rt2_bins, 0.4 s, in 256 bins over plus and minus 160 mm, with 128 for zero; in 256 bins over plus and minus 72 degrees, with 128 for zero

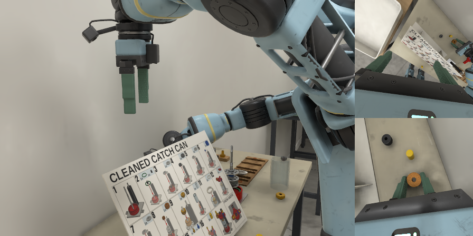R 578 51 17, 6 52 -85, 99 -11 0, 34. L 402 356 411, 0 0 -100, 40 -92 0, 110. Base. Camera 21 866 515, 48 -85 -21, -87 -49 -2

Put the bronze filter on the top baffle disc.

0 109 127 175 128 128 128 186 128 128 128 128 128 128 0 128 128 128
